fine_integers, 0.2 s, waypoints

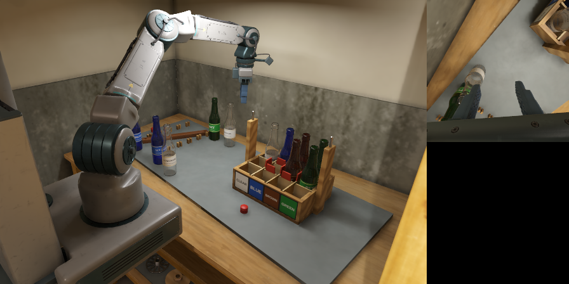R 687 75 1106, -1 1 -100, -76 -65 0, 53. Base. Camera -243 -594 1477, 67 59 -44, 66 -75 0
68696,7485,110601,-28523,13076,162,5311,0,0,0

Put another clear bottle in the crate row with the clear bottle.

70800,13013,110086,-28531,12971,-124,5311,24,2,2
